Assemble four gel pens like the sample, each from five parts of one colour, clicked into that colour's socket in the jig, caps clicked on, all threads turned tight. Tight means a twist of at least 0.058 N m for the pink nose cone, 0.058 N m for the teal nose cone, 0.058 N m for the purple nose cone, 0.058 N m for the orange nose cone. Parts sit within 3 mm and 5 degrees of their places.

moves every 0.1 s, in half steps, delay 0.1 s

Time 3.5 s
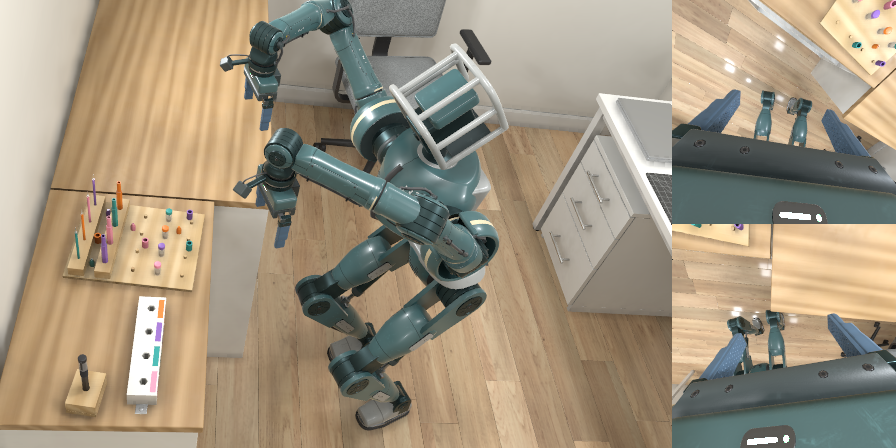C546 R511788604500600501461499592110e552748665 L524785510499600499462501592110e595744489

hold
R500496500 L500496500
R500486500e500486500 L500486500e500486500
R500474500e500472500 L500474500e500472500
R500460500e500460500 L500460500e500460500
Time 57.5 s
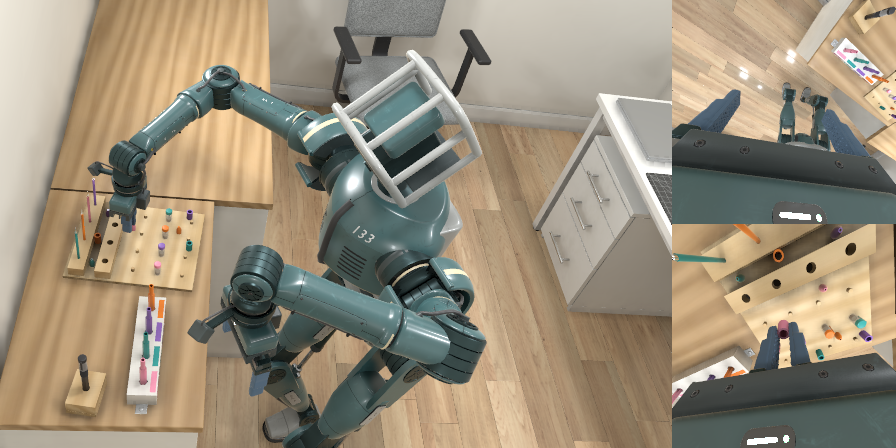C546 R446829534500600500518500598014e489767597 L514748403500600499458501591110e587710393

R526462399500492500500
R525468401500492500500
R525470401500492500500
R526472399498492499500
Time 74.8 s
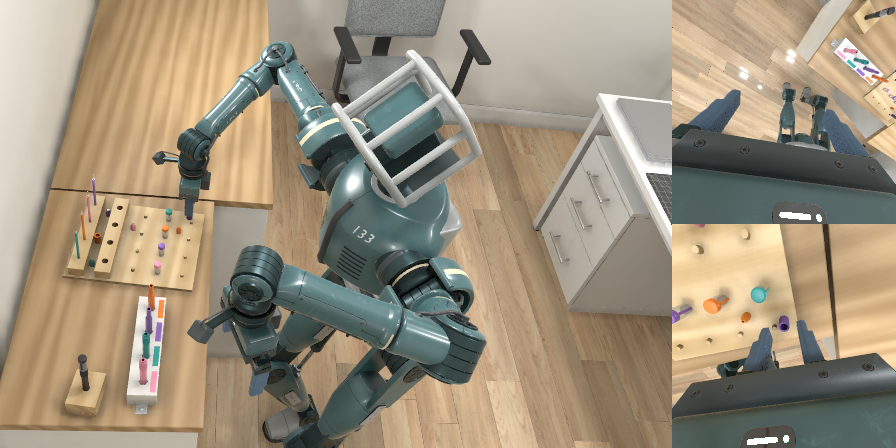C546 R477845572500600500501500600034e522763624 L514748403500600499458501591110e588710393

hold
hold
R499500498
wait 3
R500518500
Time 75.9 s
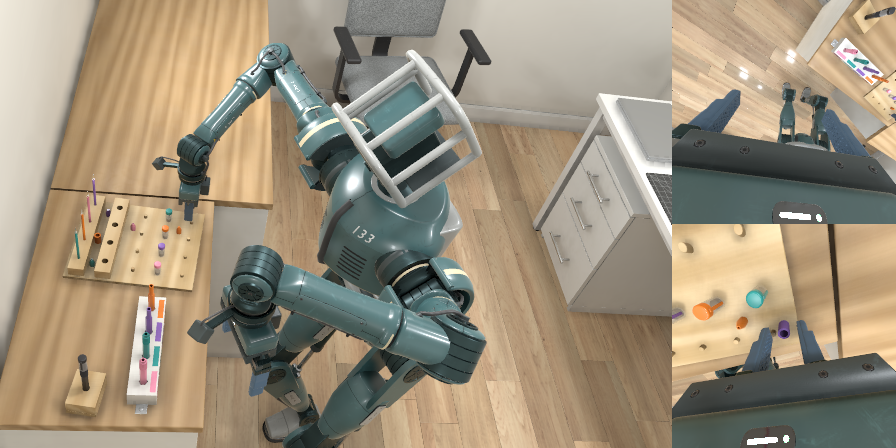C546 R477850572500600500501500600034e520763624 L514748403500600499458501591110e587710393

R500502500
hold
R500500500500500500466
hold
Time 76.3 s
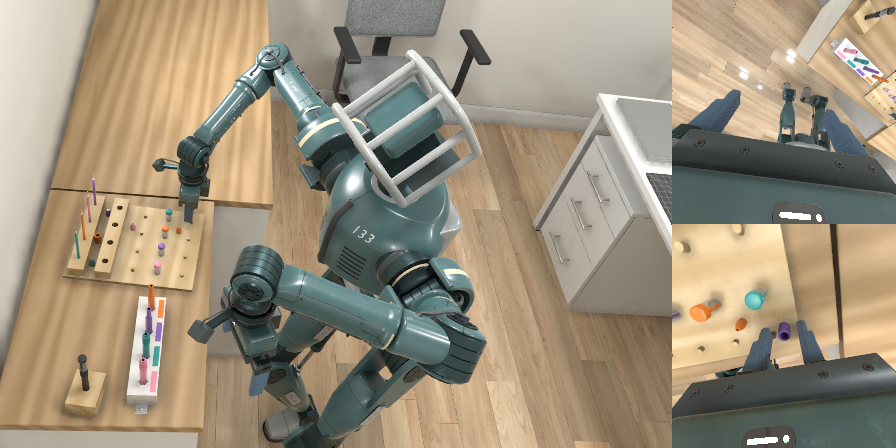C546 R477851571500600500501500600034e520763623 L514748403500600499458501591110e587710393

hold
hold
hold
hold
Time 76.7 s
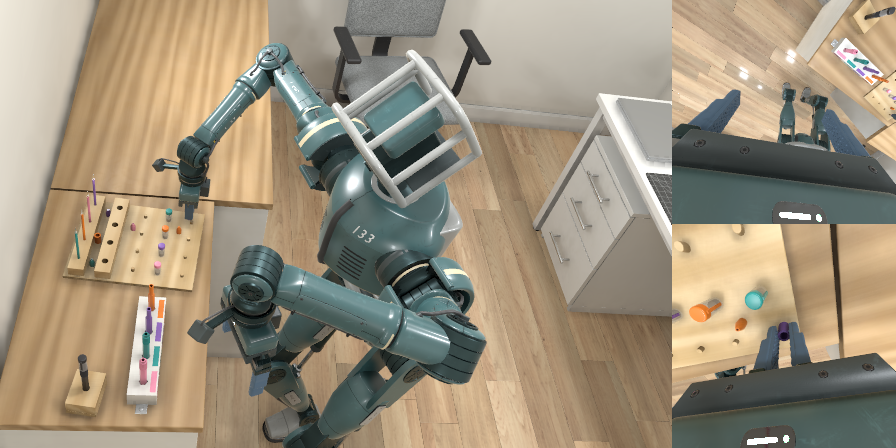C546 R477851571500600500501500600015e520763623 L514748403500600499458501591110e587710393

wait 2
R500488500
R501474496
R498454479
R496442455
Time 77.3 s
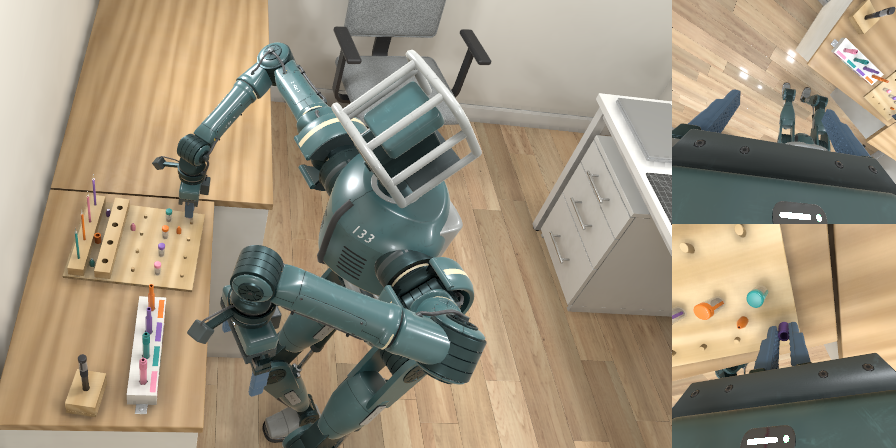C546 R477848571500600500501500600014e521763624 L514748403500600499458501591110e587710393

R490438431500498500500
R489444414
R489452406501498498500
R490456402500496500500e421500449
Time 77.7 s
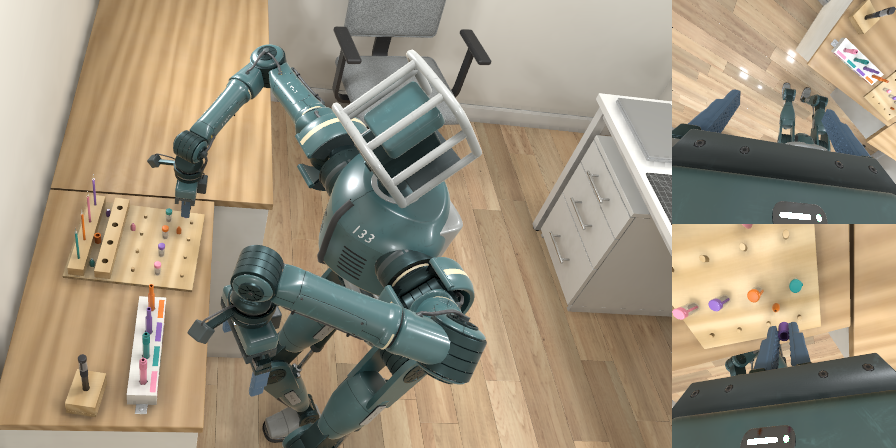C546 R476836558500600500500500600014e514764620 L514748403500600499458501591110e587710393

R489460399
R488460401500498500500
R490466402
R489468399498498499500
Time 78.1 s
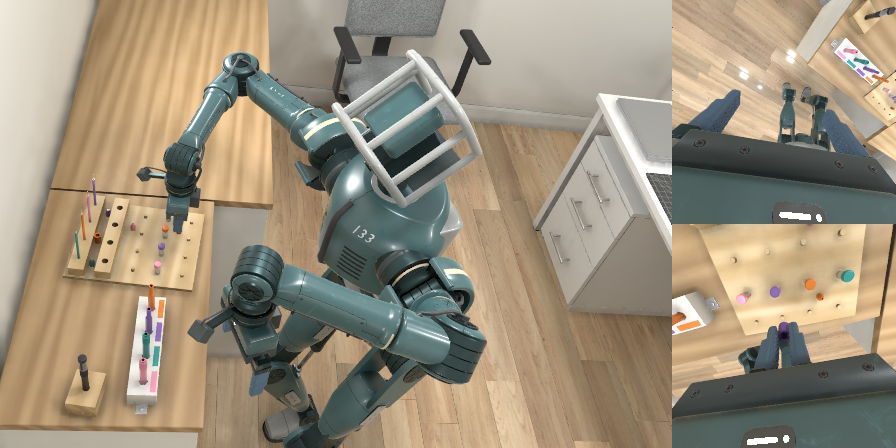C546 R473828538500600501498499600014e497764607 L514748403500600499458501591110e588710393

R487468397
R487470397500496500500e442486409
R487472397e452482406
R489474397
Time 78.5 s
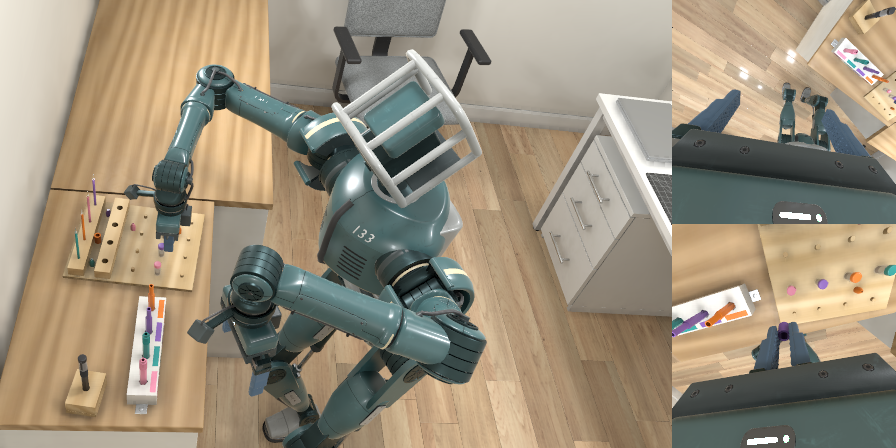C546 R471821516501600500497500600014e484763589 L514748403500600499458501591110e588710393

R490476395498498501500
R488476395498496501500
R487482399
R488488401500498500500
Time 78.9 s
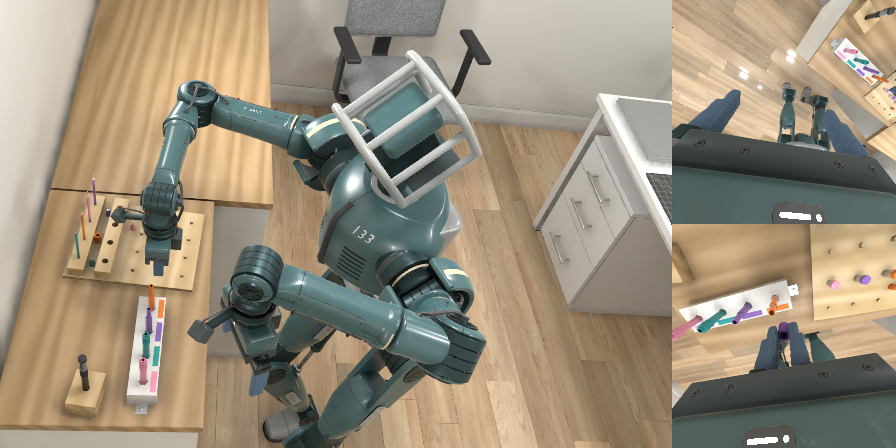C546 R469816494500600500495500600014e477760568 L514748403500600499458501591110e587710393

R492500425
R495508451
R496508478
hold
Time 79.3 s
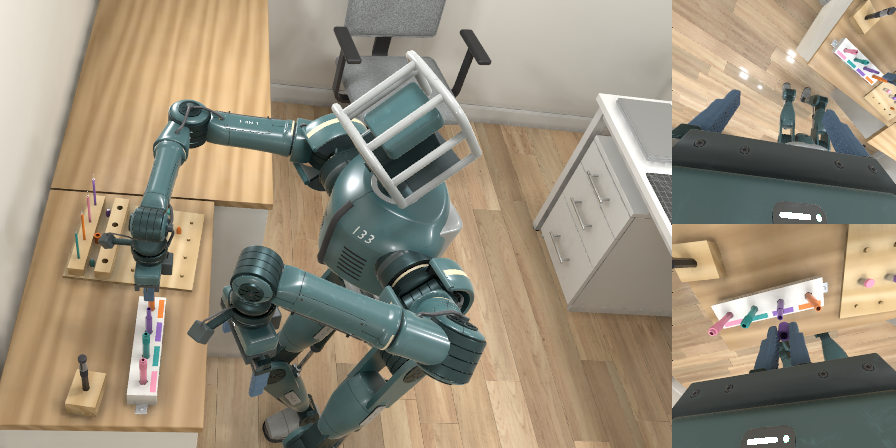C546 R467815478501600500494500600014e475760552 L514748403500600499458501591110e587710393

hold
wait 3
R501502502
hold
hold
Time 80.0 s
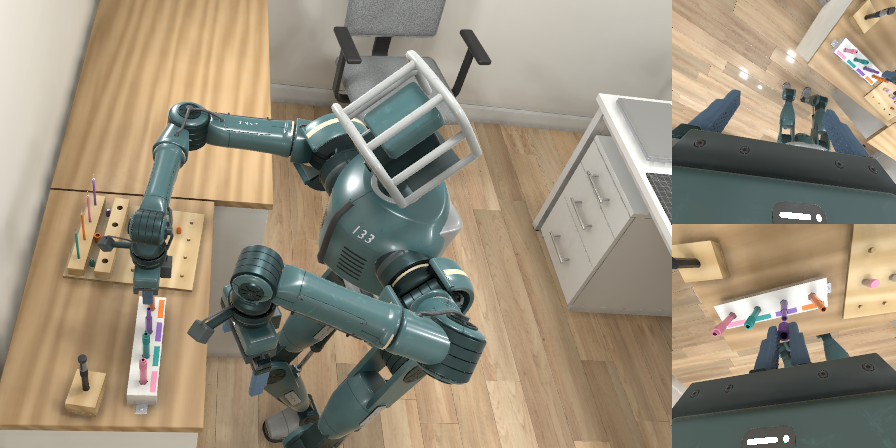C546 R467815477500600500494500600014e475760551 L514748403500600499458501591110e587710393

hold
R504512501498498516500
R508524500497498532500
R510528501498500539500
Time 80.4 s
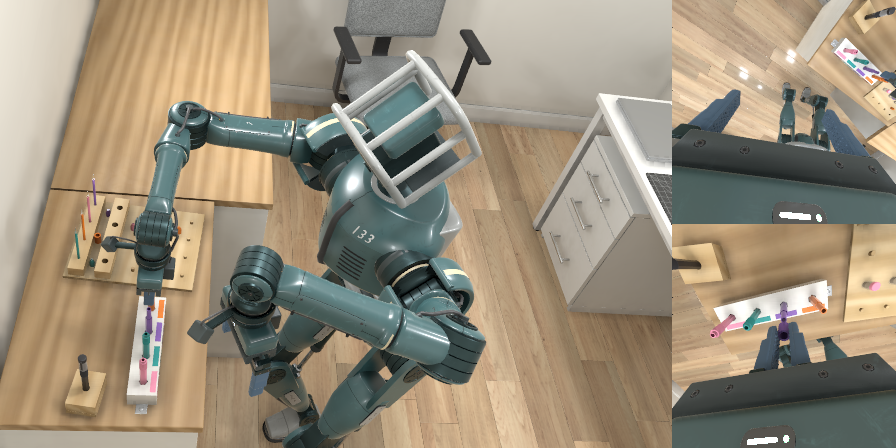C546 R467817477493600499493500600014e475760552 L514748403500600499458501591110e587710393

R506524500498500537500
R501518498497500524500
R496512499
R492510500501500496500
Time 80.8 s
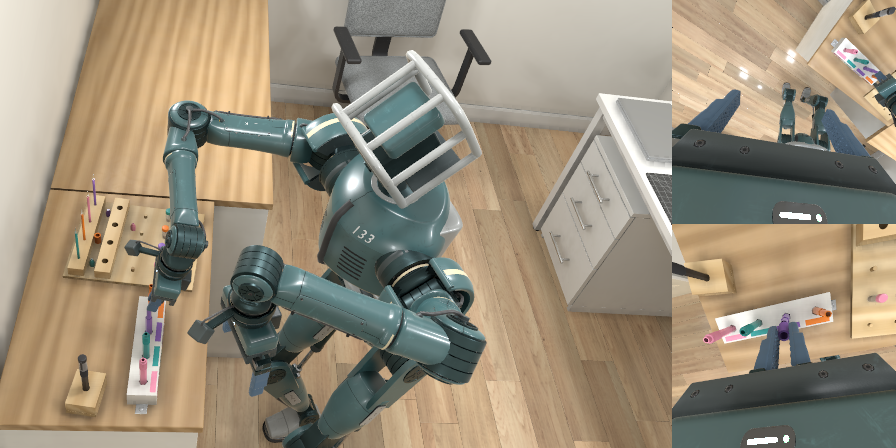C546 R468822477472596498493501600014e475760552 L514748403500600499458501591110e587710393

R491510502501500490500
hold
R498502499
hold
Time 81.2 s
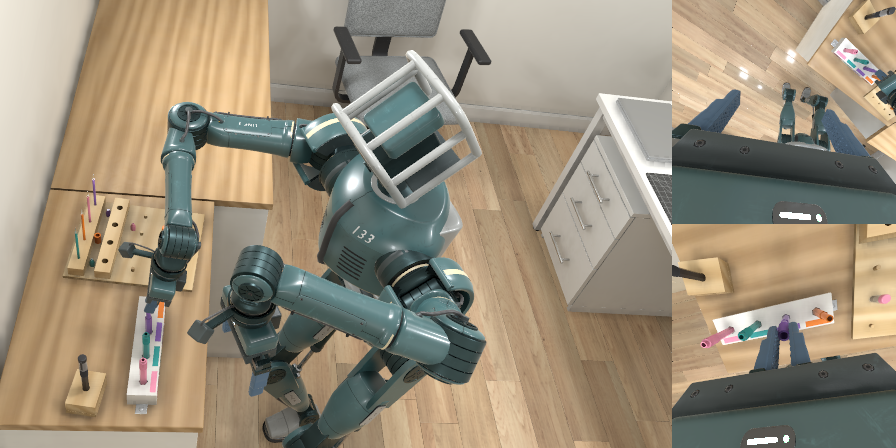C546 R467823477476597498493501600014e475762553 L514748403500600499458501591110e587710393

hold
R498500499502500486500
R498502499502500471500
R498506499501500465500
R500512500502500469500
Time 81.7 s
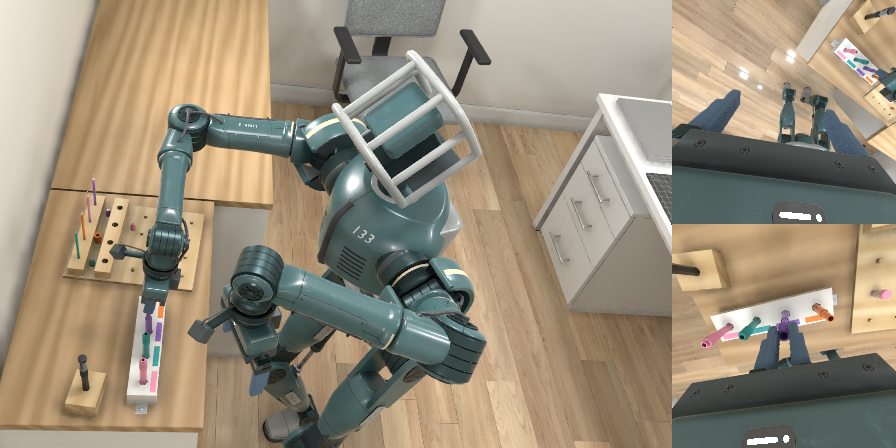C546 R467823477486599499493500600014e475762552 L514748403500600499458501591110e587710393

R500522500501500482500
R500532500
R500530500
R500516500
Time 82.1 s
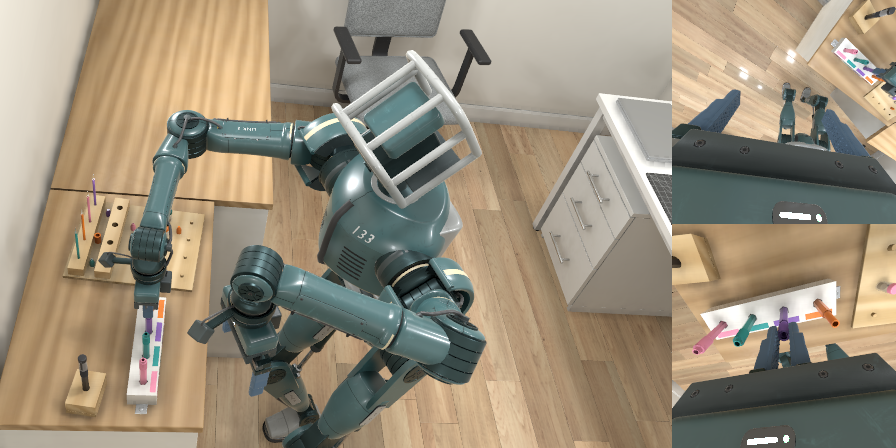C546 R467829477500600499493501600014e475766551 L514748403500600499458501591110e587710393

R500506500
R500502500500500500520
hold
hold
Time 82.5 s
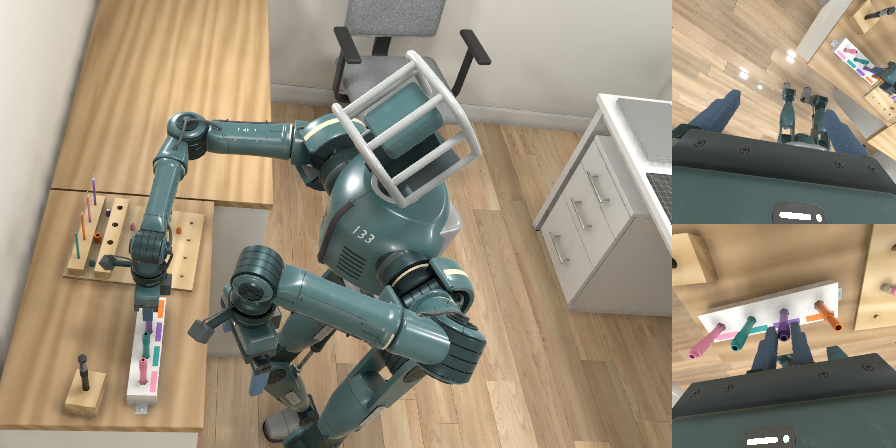C546 R467830477500600499493501600023e475767551 L514748403500600499458501591110e587710393

hold
hold
hold
R500478500
R499456504500500500488
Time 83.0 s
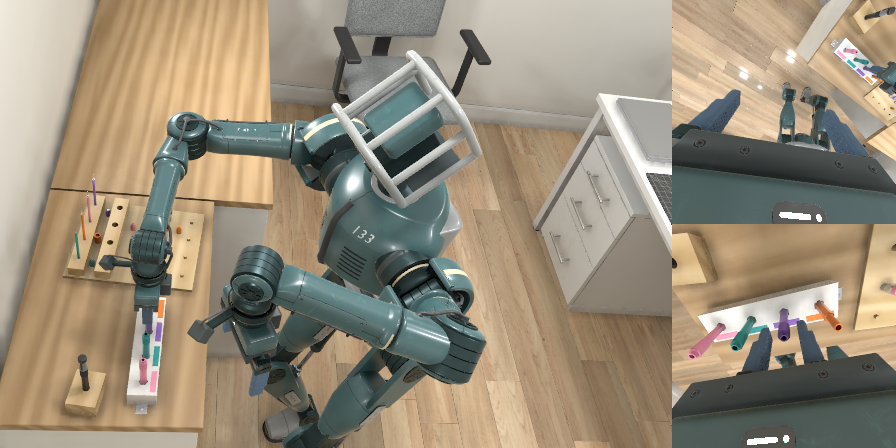C546 R467830477500600500493500600034e475767551 L514748403500600499458501591110e587710393

R488444520
R474446541e500466537 Le498500499
R459454565500502500500
R448466583500504500500
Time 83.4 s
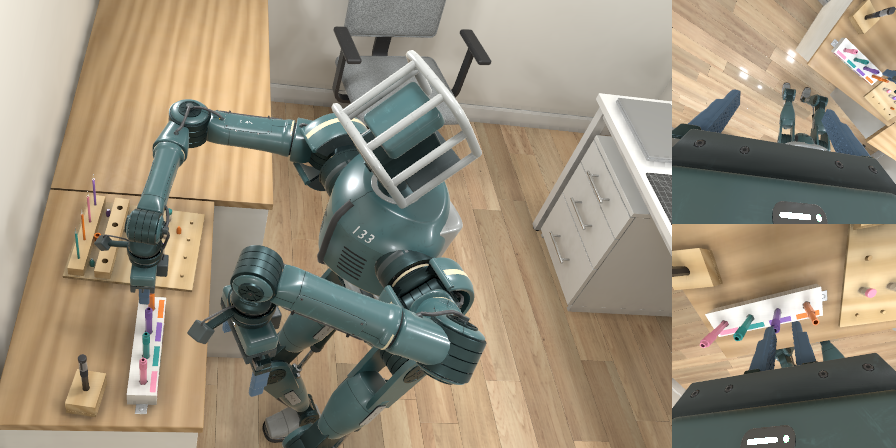C546 R463819483500600499493501600022e475762555 L514748403500600499458501591110e587710393

R444478590
R443484592501502498500
R443488592
R441492594502504501500
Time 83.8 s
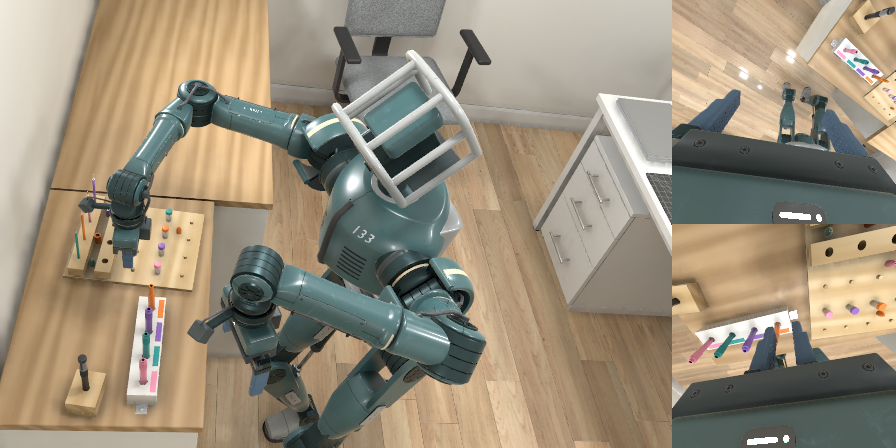C546 R451814502501600499496501600022e477759570 L514748403500600499458501591110e587711393

R441496592
R441498592
R441500594500504500500
R440502595
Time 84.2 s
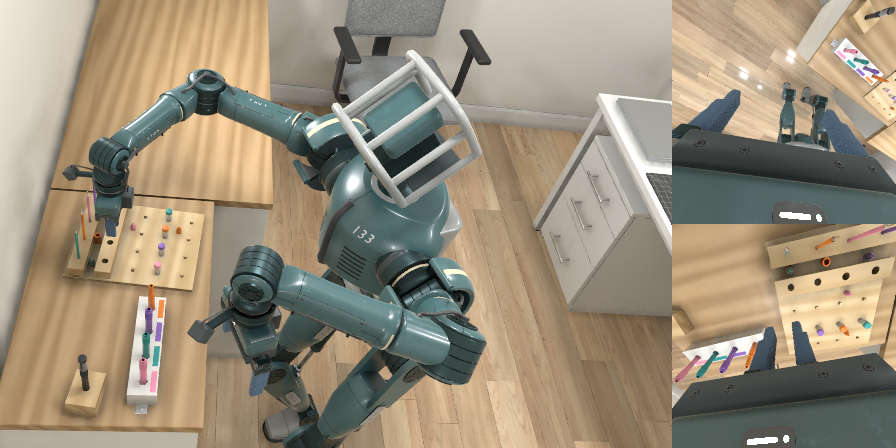C546 R439813521500600499497501600022e481760582 L514748403500600499458501591110e587711393

R443504594
R443508592502502501500e514498525
R444514590502504501500e506500514
R445518586e504500507
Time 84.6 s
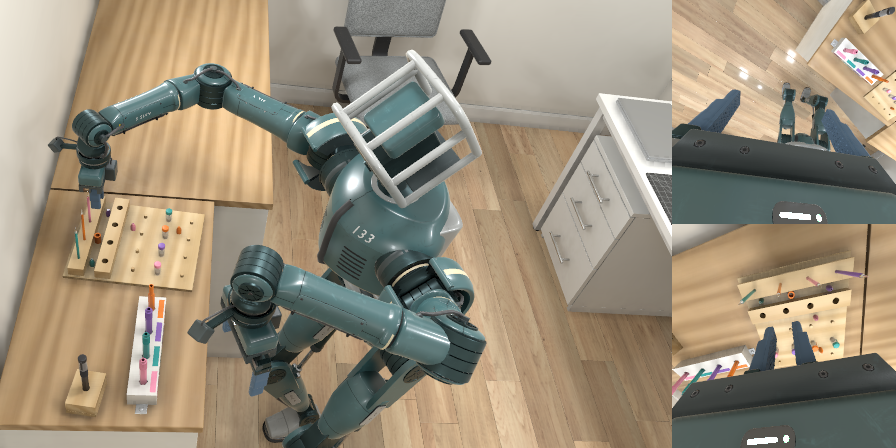C546 R427814541500600499500501600022e484760589 L514748403499600499458501591110e587710393

R459522565500502500500e505504505
R476520541e499510502
R489512518
hold
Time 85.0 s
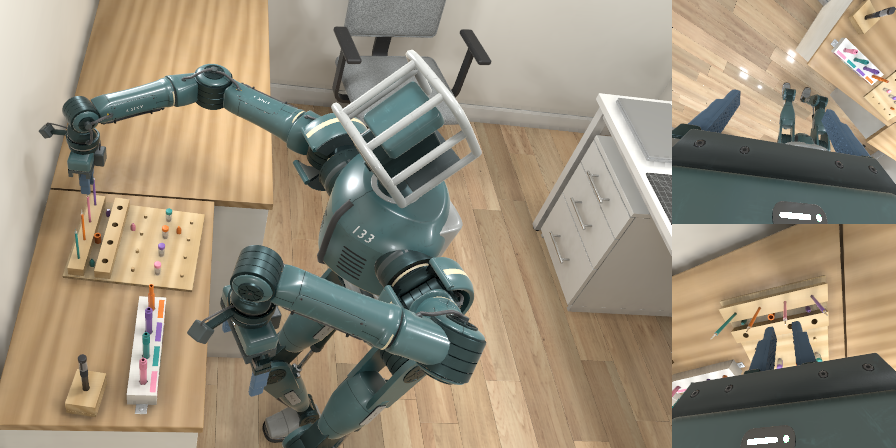C546 R420818552501600499501501600022e484761590 L514748403500600499458501591110e587710393

hold
hold
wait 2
R501500498
hold
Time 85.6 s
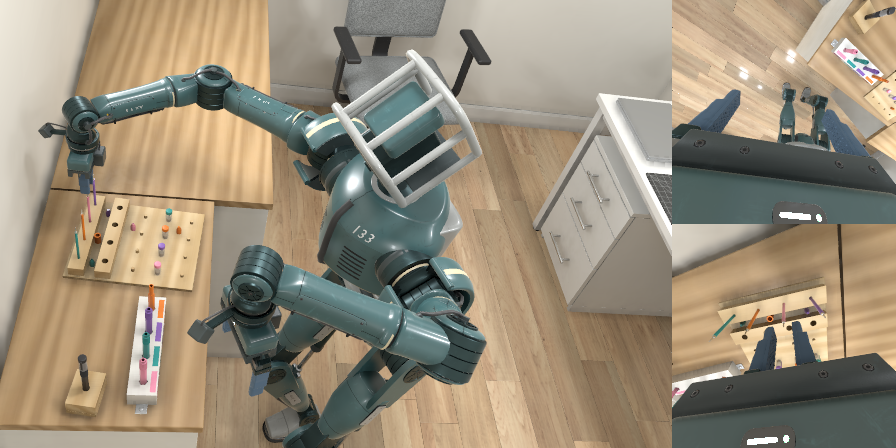C546 R419819553500600499501501600022e484762590 L514748403500600499458501591110e587710393

hold
hold
R500516500
R500530500
R500538500
